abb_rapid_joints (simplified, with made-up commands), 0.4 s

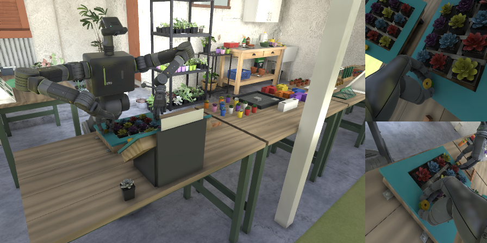R joints 105 54 -111 97 131 -67 -80, 429 -207 73, 0 -1 -100, -34 94 -1, 17, tips 15 30 124, 24 61 125, 6 63 125, -10 41 57, -21 41 52. L joints 124 42 -132 127 56 -38 66, 428 105 74, 0 1 -100, -80 60 0, 17, tips 16 -30 124, 24 -63 125, 6 -62 125, -10 -41 57, -21 -41 52. Torso joints 232. Base. Camera 1520 -559 627, -72 56 -41, 61 80 3
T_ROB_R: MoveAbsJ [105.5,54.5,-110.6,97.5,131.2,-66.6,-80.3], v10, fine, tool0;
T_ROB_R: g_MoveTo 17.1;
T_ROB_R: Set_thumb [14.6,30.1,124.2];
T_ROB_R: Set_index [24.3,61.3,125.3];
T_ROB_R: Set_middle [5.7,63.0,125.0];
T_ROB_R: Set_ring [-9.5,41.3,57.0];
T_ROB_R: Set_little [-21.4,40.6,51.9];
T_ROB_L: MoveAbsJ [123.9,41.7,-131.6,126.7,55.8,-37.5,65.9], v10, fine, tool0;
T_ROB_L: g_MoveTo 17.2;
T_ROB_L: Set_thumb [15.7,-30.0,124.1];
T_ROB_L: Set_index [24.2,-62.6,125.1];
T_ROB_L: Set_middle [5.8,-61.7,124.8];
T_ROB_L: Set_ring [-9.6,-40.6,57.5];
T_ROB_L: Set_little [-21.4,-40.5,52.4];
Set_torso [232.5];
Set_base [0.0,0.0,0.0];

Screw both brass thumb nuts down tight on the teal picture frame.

T_ROB_R: MoveAbsJ [110.9,61.1,-116.0,107.2,124.3,-50.8,-56.3], v100, fine, tool0;
T_ROB_R: g_MoveTo 2.1;
T_ROB_R: Set_thumb [16.6,45.5,119.7];
T_ROB_R: Set_index [22.7,54.2,122.9];
T_ROB_R: Set_middle [6.1,57.1,122.9];
T_ROB_R: Set_ring [-10.1,42.8,55.6];
T_ROB_R: Set_little [-21.4,41.5,51.0];
T_ROB_L: MoveAbsJ [132.6,36.9,-144.2,119.5,96.6,-15.2,10.7], v150, fine, tool0;
T_ROB_L: g_MoveTo 2.3;
T_ROB_L: Set_thumb [16.4,-45.2,119.4];
T_ROB_L: Set_index [22.5,-53.4,122.1];
T_ROB_L: Set_middle [5.6,-54.7,121.8];
T_ROB_L: Set_ring [-10.1,-41.9,56.3];
T_ROB_L: Set_little [-21.2,-41.0,51.2];
Set_torso [229.6];
Set_base [0.0,0.1,0.0];
